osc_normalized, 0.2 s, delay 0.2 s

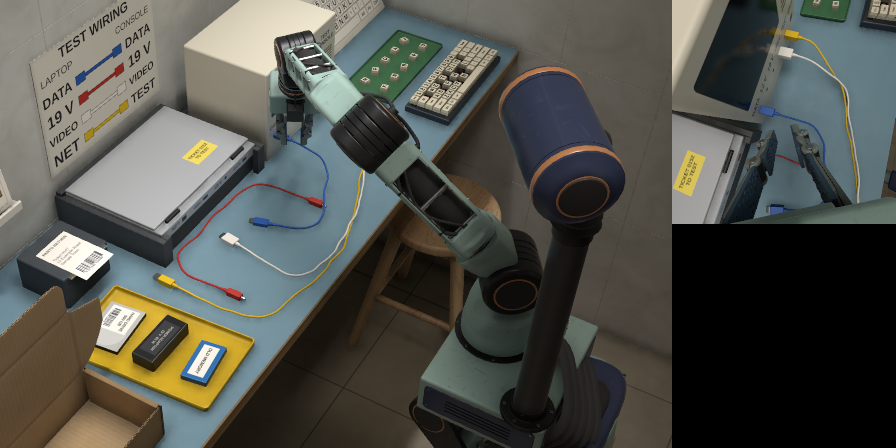R 569 -202 107, 19 -30 -93, -85 -52 -1, 27. Base. Camera -295 1242 1412, 34 -65 -68, -87 -49 4

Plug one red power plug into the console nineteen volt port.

[-0.034, 0.039, -0.008, -0.002, 0.001, -0.362, 0.61, 0.000, 0.000, 0.000]
